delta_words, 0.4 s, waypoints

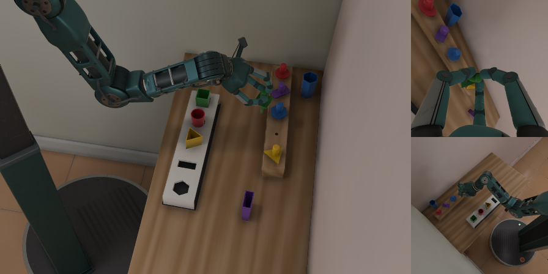R 165 1241 989, 77 64 1, 34 -38 -86, 14, tips 0 -17 152, 9 5 149, -16 9 152. Base. Camera 2247, 0 83 56, 100 0 0

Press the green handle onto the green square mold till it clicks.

R left 85 away 50 ccw 11 close 14t500510495i495497497m512492494 B500500500
